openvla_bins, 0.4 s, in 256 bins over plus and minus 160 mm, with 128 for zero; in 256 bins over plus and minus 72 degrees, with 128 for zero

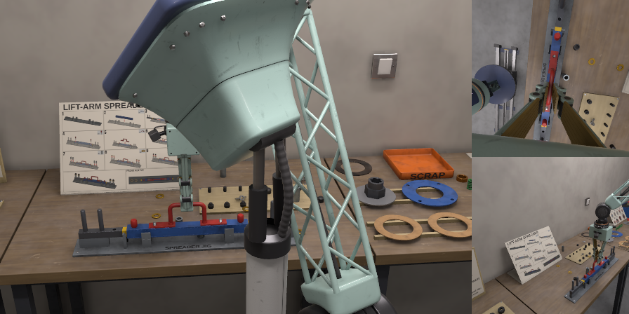R -132 120 1498, 0 90 43, -9 -43 90, 10. Base. Camera 869, 0 -91 -42

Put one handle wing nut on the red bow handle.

128 128 128 128 128 128 34 128 128 128
